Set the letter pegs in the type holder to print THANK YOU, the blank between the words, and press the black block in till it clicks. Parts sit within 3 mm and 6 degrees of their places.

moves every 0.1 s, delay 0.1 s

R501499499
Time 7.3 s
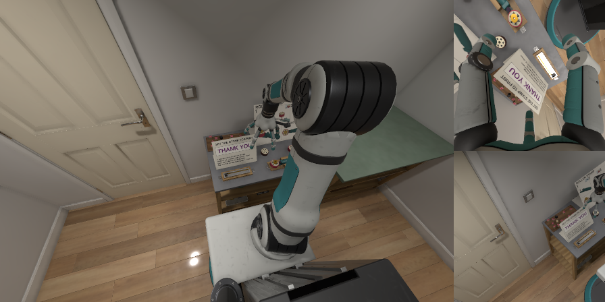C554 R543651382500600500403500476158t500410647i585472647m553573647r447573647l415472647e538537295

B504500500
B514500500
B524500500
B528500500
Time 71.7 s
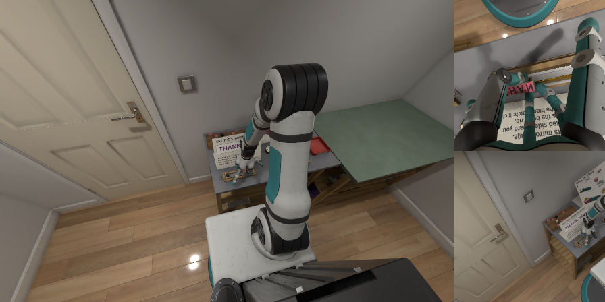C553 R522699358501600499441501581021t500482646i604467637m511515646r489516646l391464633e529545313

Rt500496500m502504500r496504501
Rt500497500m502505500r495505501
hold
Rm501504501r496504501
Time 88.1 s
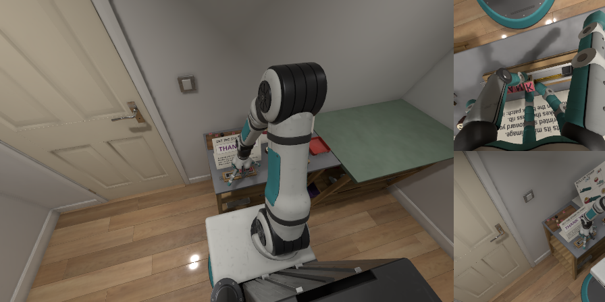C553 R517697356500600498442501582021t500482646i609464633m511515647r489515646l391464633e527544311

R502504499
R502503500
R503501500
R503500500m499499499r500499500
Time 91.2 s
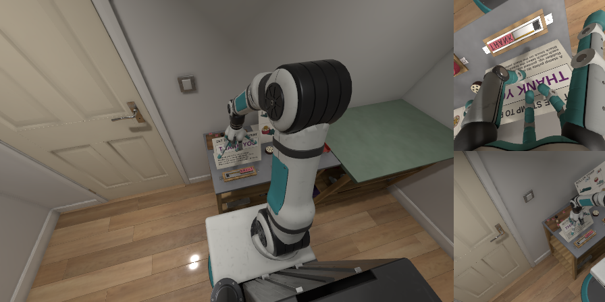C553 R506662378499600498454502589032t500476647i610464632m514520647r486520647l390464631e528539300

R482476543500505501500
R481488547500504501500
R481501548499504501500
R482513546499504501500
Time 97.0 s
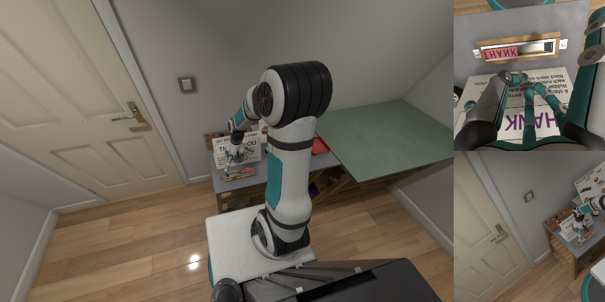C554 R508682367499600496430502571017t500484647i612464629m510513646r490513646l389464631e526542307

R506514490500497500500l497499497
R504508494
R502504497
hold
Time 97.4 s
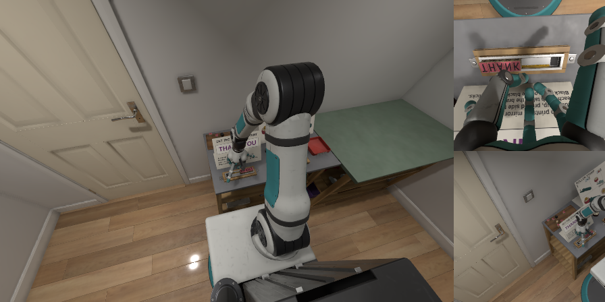C554 R511691362500600496425503567017t500484647i613464629m510513646r490513646l389464631e525544310

hold
hold
hold
R500495502t500496500m502503500r498503500
R498490504500501500500r497504500
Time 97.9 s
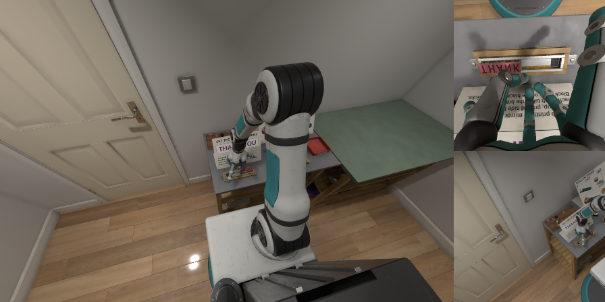C554 R511692362500600496425503567017t500484647i613464629m510513646r490513646l388464630e525544310

R496483508500503500500t500496500m502503500
R494476512500505500500
R491467517500506500500
R489460521500507500500
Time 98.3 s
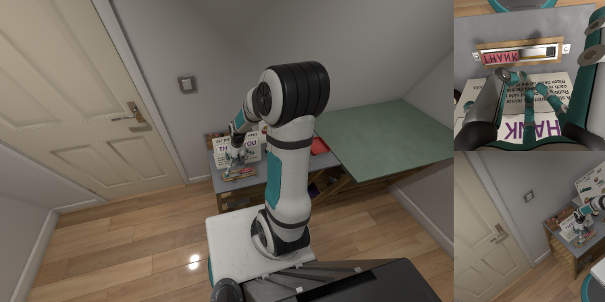C554 R508683366500600496429503570025t500479647i613464629m512516646r488517646l388464630e526542307

R487455525500508500500
R486454528500508500500
R485456531500509500500
R484459534500509500500
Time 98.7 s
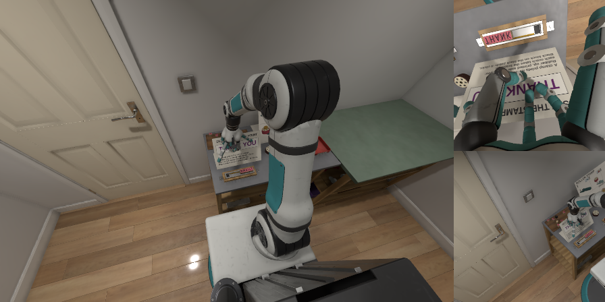C553 R502664378499600496438503578025t500479647i613464629m512516646r488517646l388464630e526540302

R483470539500509499500
R481484544500508499500
R481501547500508499500
R482514546500508499500
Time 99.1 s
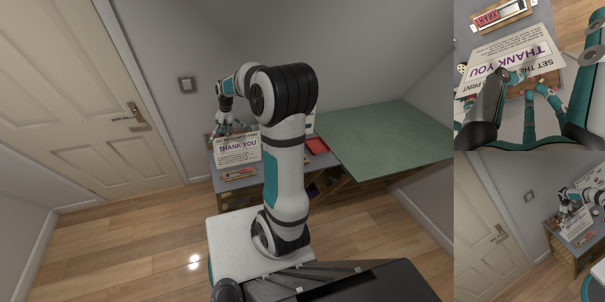C553 R494654395500600496449504586025t500479647i613464629m512516646r488517646l388464630e523544309

R485529540501507500500
R488539534501506500500
R492546529501504500500
R495548526501502500500
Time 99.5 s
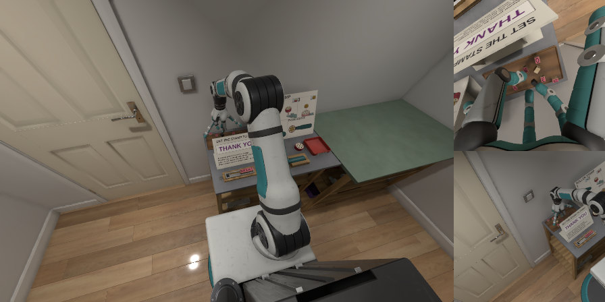C554 R488665410501600495457505590026t500479647i613464629m512516646r488517646l388464630e517558326

R498546520
R500541515
R501534509
R502527505501499501500
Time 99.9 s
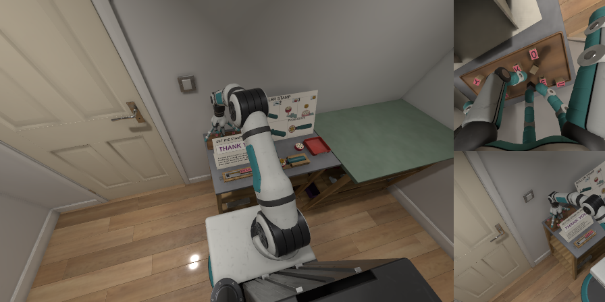C554 R486686420501600495459505591026t500479647i613464629m512516646r488517646l388464630e513573338

R502518502501498501500
R502511500
hold
hold
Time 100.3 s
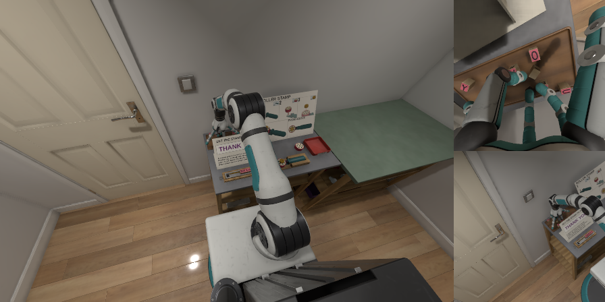C554 R486694421501600496457504590026t500479647i613464629m512516646r488517646l388464630e513578341

hold
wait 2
R499501498
R497503497
R496507496500499501500
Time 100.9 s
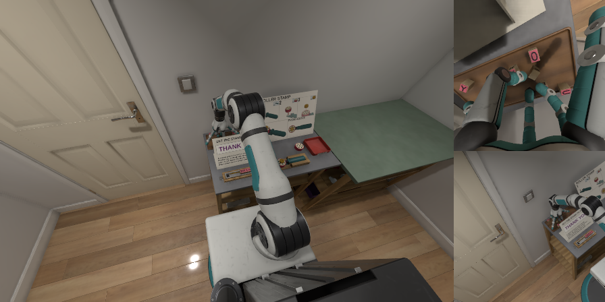C554 R485694421501600496457504590026t500479647i613464629m512516646r488517646l388464630e512578341

R496510496
R498512497
R499511499
R500507499
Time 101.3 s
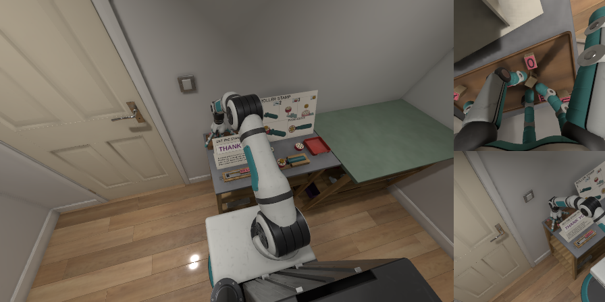C554 R484698420500600496456504590026t500479647i613464629m512516646r488517646l388464630e511580341

R501504499
hold
hold
R501499500t500502500m499499500r501499500l499500499
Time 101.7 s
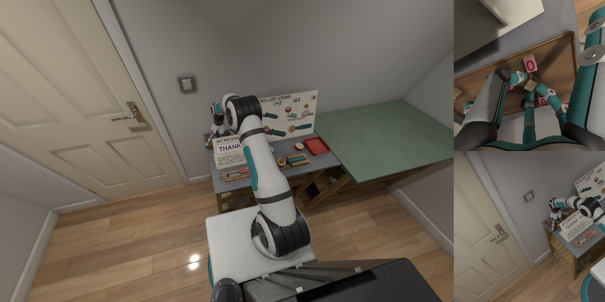C554 R484701420500600496456504590026t500479647i613464629m512516646r488517646l388464630e511581342

Rt500505500m498496500r503496500
R501499500t500505500
Rt500505500m497496500r503496500
Rt500502499m499499499r501499499
Rt500502499i497501503m499499499r501499499l500500499
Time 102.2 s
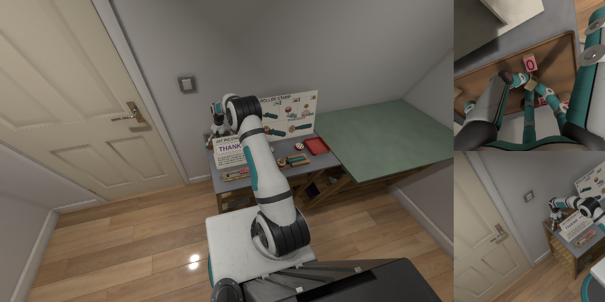C554 R484701420500600496456504590017t500484647i613464629m510513647r490514647l389464631e511581342

Rt500503499i495501504m498498499r501498499l501500501
Rt500503499i495502504l501500501
Ri496501503
Ri498501502
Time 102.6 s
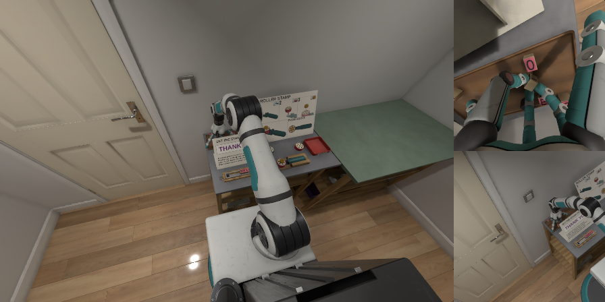C554 R484701420500600496456504590016t500485647i608465633m510513647r490513646l391465633e511581342

Rr502499499
Ri498500501l501500500
R501494500
R501488500
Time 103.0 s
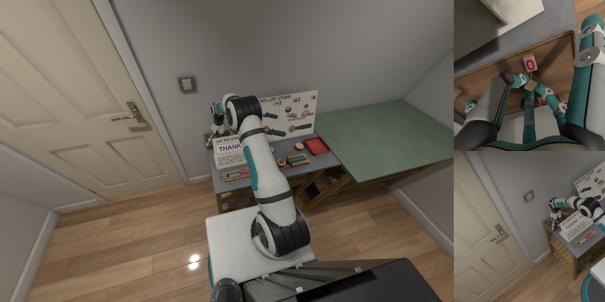C554 R484701420500600496456504590016t500485647i606465635m509513647r490513646l391465633e511581342

R500479501l502501502
R499470500
R498458496500499500500
R498450490500497500500
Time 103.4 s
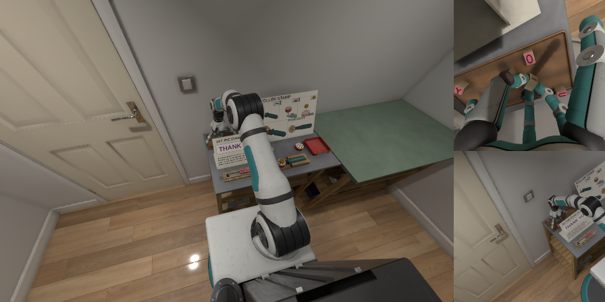C554 R483693421500600496456504590016t500485647i605465635m510513647r490513646l393465634e512577340

R499447482500494500500
R500447474500492500500
R501449469500491500500
R502451466499490500500
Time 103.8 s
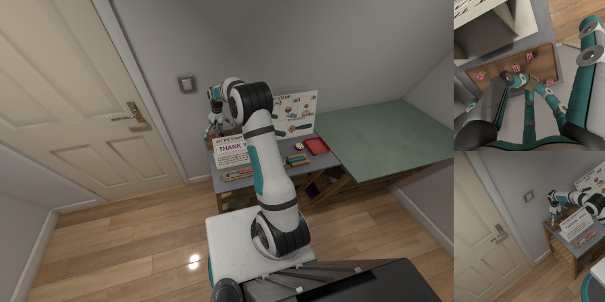C554 R483674415500600496451503587016t500485647i605465635m510513647r490513646l394466635e514562330

R503458462499489500500
R503466457499489500500
R504482452499489500500
R505498449499488500500
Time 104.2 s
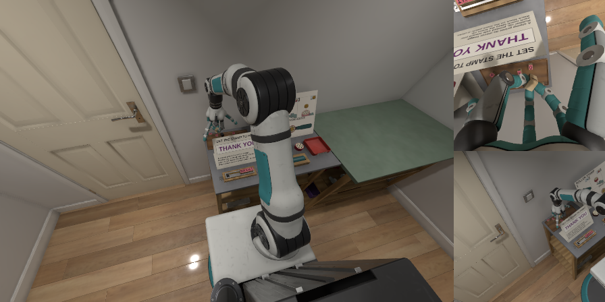C554 R483653398501600497437503577016t500485647i605465635m510513647r491513646l394466635e518548314

R505515449498488500500
R505528452499488500500
R504537456499488500500m499497498
R503541458499488500500
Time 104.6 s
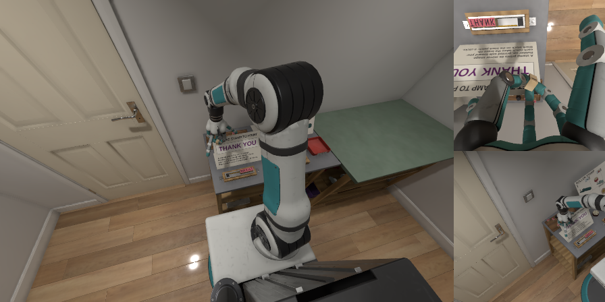C553 R485658377501600496424503565016t500485647i605465635m510513647r491513646l394466635e520540301

R503543460499487501500
R503543461499487501500
R503543461500487500500
R503542462500487500500
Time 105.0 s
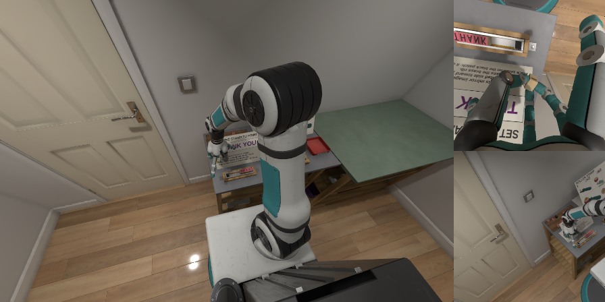C553 R486677360502600495413504549015t500485647i605465635m510513646r491513646l394466635e518541301

R503538466500488500500
R504534470500489500500
R503528476500491501500
R502521481500493501500
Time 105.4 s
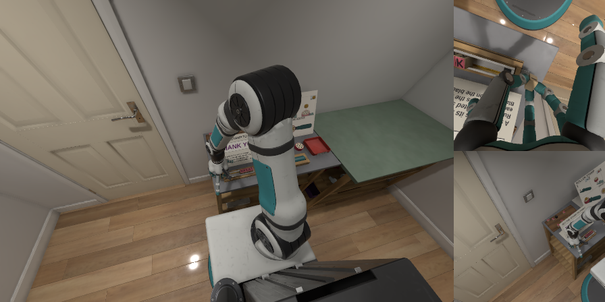C553 R487693346503600496406504534015t500485647i605465635m510513646r491513646l394466635e513544304

R502514487500495500500
R502508492500497500500
R501503496
Rt500501499m498498499r501499500
